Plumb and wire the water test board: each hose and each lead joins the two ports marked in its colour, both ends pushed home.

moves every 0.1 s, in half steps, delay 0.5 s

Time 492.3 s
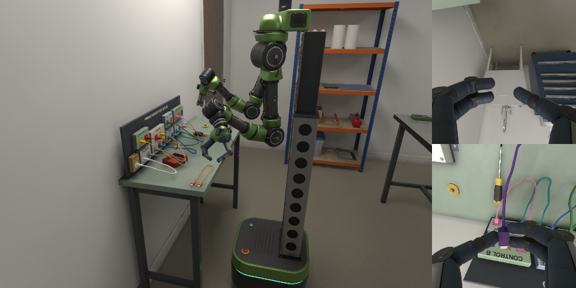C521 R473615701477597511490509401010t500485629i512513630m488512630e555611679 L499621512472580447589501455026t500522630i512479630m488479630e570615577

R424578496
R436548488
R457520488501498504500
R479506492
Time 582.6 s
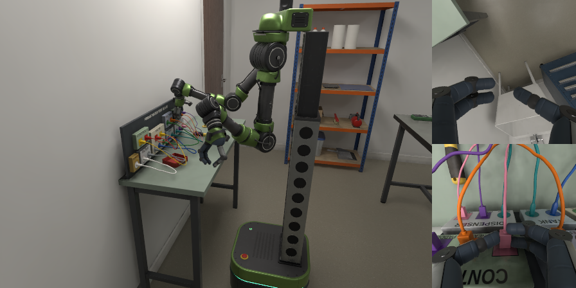C521 R440629693486599503480500402007t500488627i512511629m488514630e528597670 L496620500483595475569493428026t500522629i512479631m488479630e556616561

hold
hold
L488500522493510504500
R500498500t500513490i500491495m500487493 L475502549485522507500
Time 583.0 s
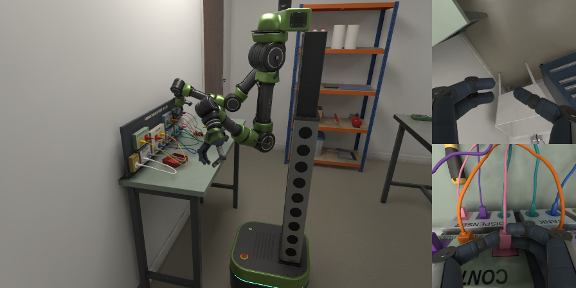C521 R441629693486599503479500402007t500488627i512511629m488514630e528597670 L496620500483595475569493428026t500522629i512479631m488479630e556616561

Rt500501498i500501499m500498498 L458502582482532510500
Rt500491502i500509502m500506501 L444502607484538509500
Rt500490502i500510502m500507501 L432502623488540510500
R502492501t500490502i500511502m500507501 L426502631494544508500
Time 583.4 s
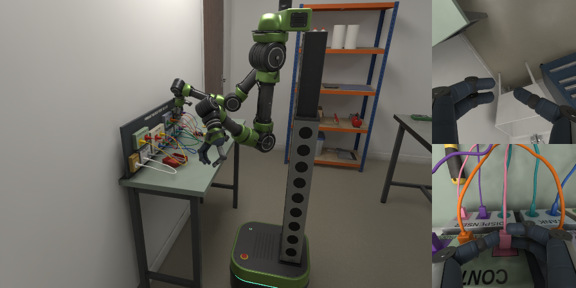C521 R441630693486599503479500402007t500488627i512511629m488514630e528597670 L495620501483595475568493427026t500522629i512479631m488479630e556616561

R513476500t500496501i500506501m500504500 L424502636498546507500
R526458505i500501500m500501500 L424502638499546504500
R558454518503504503500t500501500 L424500638502546501500
R592464535504508507500 L424500638504546499500
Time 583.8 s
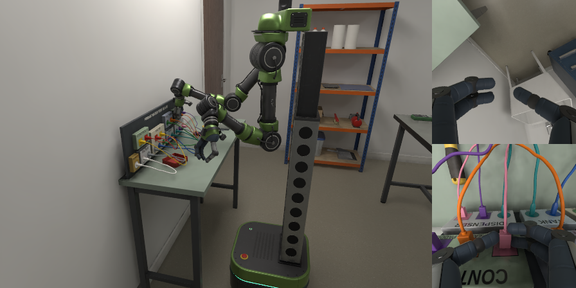C521 R440629693486599503479500402019t500481629i512517630m488518630e528597670 L486621517472591470552488416026t500522629i512479631m488479630e565616563

R627480554507512510500 L422500638505544496500
R647490565510516514500 L421500639507544494500
R657496572513522515500 L420498637508542491500
R660498573515528514500 L420498637507540489500
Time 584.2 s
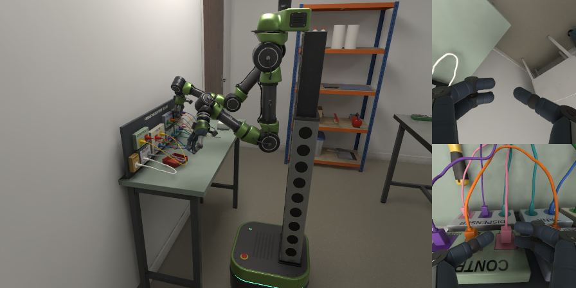C521 R442625694486599503479500402027t500477629i512522631m488522631e528597670 L474621537464590475532487406026t500522629i512479631m488479630e564616561

R662498573515534514500 L419498635507536488500
R661498571514538512500 L418498637506534486500
R659498571514540511500 L417498635506530484500
R659500571512544507500 L419500635506528484500
